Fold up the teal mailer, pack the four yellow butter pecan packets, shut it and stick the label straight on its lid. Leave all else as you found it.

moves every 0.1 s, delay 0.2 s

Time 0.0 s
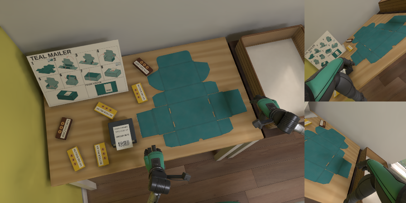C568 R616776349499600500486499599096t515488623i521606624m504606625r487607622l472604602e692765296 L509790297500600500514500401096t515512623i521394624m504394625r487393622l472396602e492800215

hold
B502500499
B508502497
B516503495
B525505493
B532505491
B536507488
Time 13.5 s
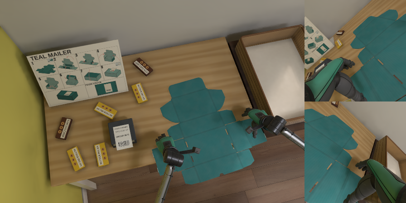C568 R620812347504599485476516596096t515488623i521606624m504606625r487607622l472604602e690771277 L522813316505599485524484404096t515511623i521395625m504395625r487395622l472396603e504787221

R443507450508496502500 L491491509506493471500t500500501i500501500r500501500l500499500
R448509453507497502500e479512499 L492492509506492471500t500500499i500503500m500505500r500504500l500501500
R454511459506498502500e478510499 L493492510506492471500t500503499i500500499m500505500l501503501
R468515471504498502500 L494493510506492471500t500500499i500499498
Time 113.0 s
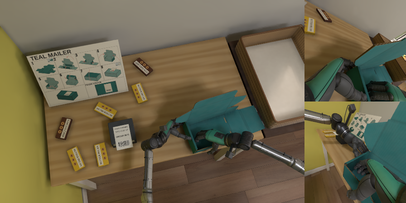C568 R565815322466590474426491567066t514509625i524595625m504585625r487586622l473588609e674776277 L543813341593537497511464407087t516503625i521401626m504402626r487401622l473406607e504779235

R531456502498508500500i497491501e532482503 L472492483505511507500t501464498i500516502m500508500r500504500l499499500
R540469502497515500500i498492501 L465488472510516512500t500505499i500499499m500503500l499505502
R547484501496522500500 L474489466514518517500t499511499i500499498m500506500r500507500l499510502
R552494502495527500500 L489490468517517520500t499510500i500500498m500509500r500512500l500512501
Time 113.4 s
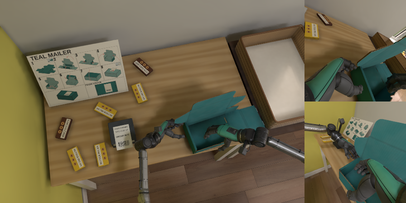C568 R577798323463590476434492574063t514508624i521587625m504585625r487586622l473588609e687769279 L533810335588546489503471404051t516477625i521413628m504408626r487405622l473407608e502776233

R554499503495528500500 L502491475519517521500t500493499i500507499m500512500r500512500l500511500
R554502508495525500500 L509490482519517521500t500490500i500510500m500512500r500512500l500510500
R552504517496519499500e532496484 L512492486519516521500t500490500i500511500m500512500r500512500l500506500
R551507529497513499500e526494487 L512491487519516520500t500491500i500511500m500512500r500512500l500505500
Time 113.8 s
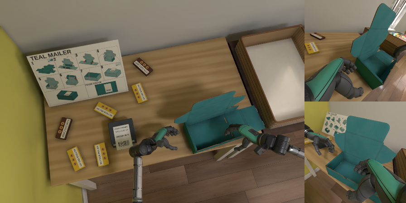C568 R598796325456588486465497594062t514508624i521586626m504585625r487586622l473588609e704770272 L531807324568572485485494401052t515484625i521415626m504419626r487419622l472422609e496771224

R550509539 L511491489519516520500t500498500i500512500m500506500r500505500l500504500
R542510538 L512491491518516521500t500497500i501506500m500505500r500505500
R525505523500500500500 L512489495519516521500t500497500i501506500
R508501508 L512489497519516520500t500490498i500504499m500504499
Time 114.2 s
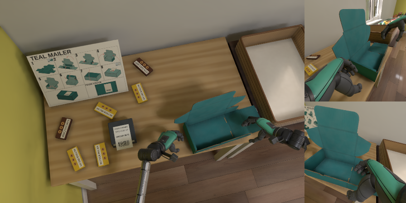C568 R618800340455588488476500597062t514508624i521586626m504585625r487586622l473588609e712768268 L535804320537593496460513409032t515477625i521429626m504431626r487430622l473428609e492765219

L511489498519516520500t500499500i500502500m500500499
L511490498519516521500t500501500
L511490499519516521500m500499500
L513492500519516520500
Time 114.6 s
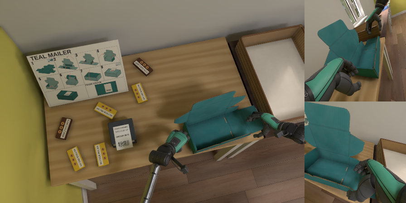C568 R619800341454588488476500597062t514508624i521586626m504585625r487586622l473588609e713768268 L538801320513598514439519423027t515474624i521432626m504432625r487431622l473429609e491761217

L514494500519516520500
L515497501519516521500
L515499502519516521500
L516500503519516520500
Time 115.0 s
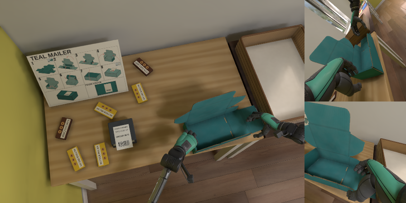C568 R619800341455588489476500597062t514508624i521586626m504585625r487586622l473588609e712768268 L543798322488590542417514447028t515475624i521432626m504432625r487432622l473429609e490759215

L517502503519516520500
L515502503516514518500
L509501502509508511500
hold
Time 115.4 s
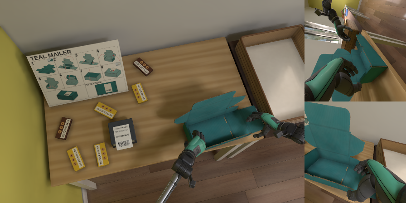C568 R619800341455588489476500597062t514508624i521586626m504585625r487586622l473588609e712768268 L548798324478574563406502465028t515475624i521432626m504432625r487432622l473429609e491761216

hold
L504517508500501499500t500498500i500503500m500501501r500502500l500501500e504511507
L508533517i500502500m500500501r500504500l500505500
L506538520t501490498i500506499m500502500
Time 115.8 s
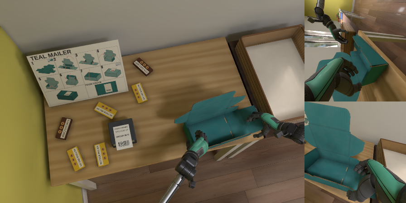C568 R619800340455588489476500597062t514508624i521586626m504585625r487586622l473588609e712768268 L550802326478572566405500468026t515474624i521433626m504432625r487433622l473429609e492763217

L500530517t500498500i500503500m500503500l500502500
L495525514t500494499i500505499m500503499l500501500
L495524513t501484495i499509497m500505498r500504500l500505500
L495525514t503474490i499513495m500507497
